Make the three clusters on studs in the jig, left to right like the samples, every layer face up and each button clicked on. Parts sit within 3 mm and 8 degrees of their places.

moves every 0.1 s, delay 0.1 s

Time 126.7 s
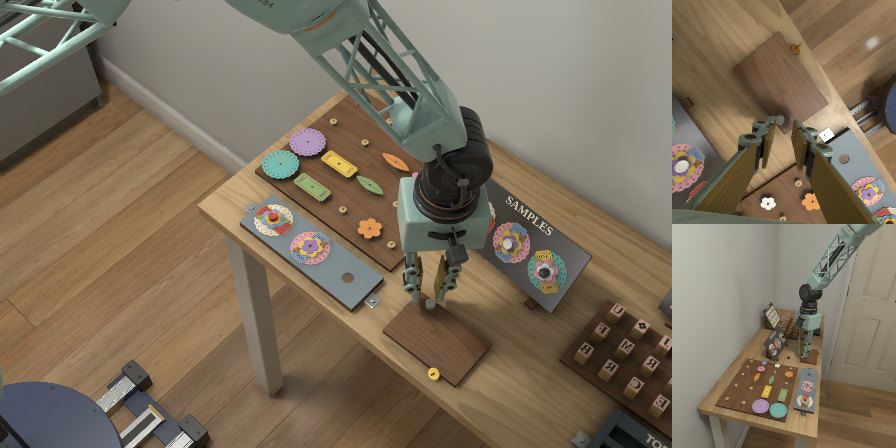C555 R534783413498600500400498494027e462606405

hold
R501500500
R500500500499500499500
hold
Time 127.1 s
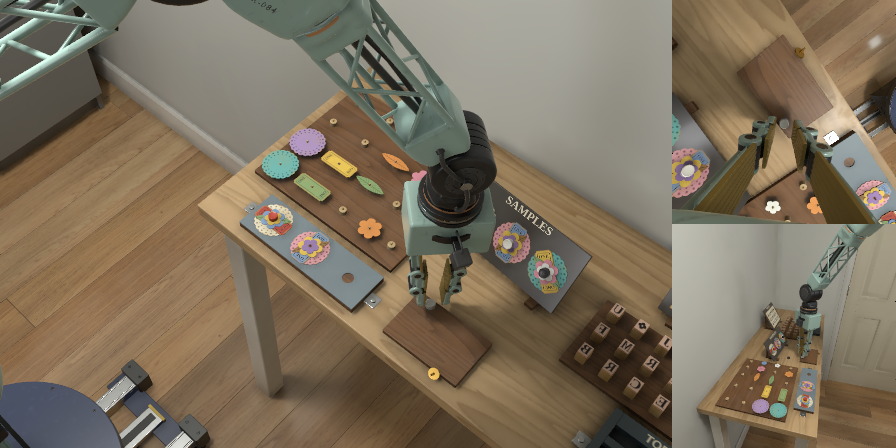C555 R535784413499600501400499495027e462607404

hold
R499502500
R499504500
R500508500
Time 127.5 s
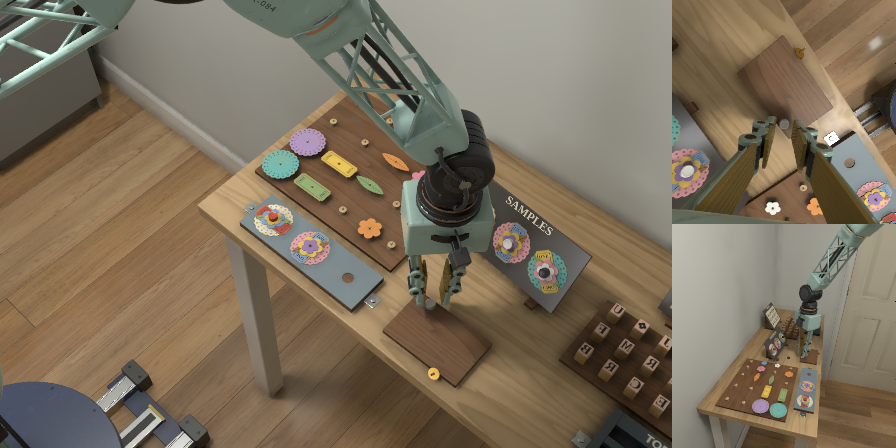C555 R535784413500600500400500495027e462607404

R500511500
R500512500
R500510500
R500507500
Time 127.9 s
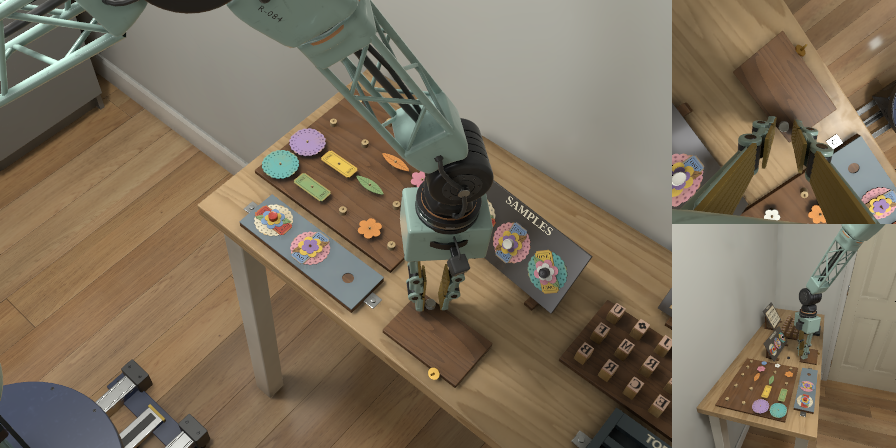C555 R535789413500600500400500495027e464610404

R500505500
hold
hold
R500500500500500500483
R500500500
